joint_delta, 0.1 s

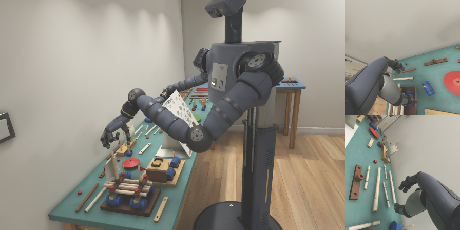R joints 126 131 -135 78 139 -54 -113, 288 -623 92, 47 -3 -88, 76 53 39, 38, tips 15 21 125, 23 73 126, 6 73 125, -10 40 66, -21 39 60. L joints 51 5 -53 89 17 -90 46, 588 -37 192, 0 1 -100, -99 14 0, 69, tips 15 -5 124, 24 -89 126, 6 -89 125, -10 -40 66, -22 -39 60. Torso joints 730. Base. Camera 637 893 620, -29 -90 -33, -94 33 -7

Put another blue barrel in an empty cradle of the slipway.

R498500502502500501501499t500500500i500501500m500501500r500500500l500500500 L457494466462467576515501t500500500i500500500m500500500r500500501l501500500 T499 B500500500
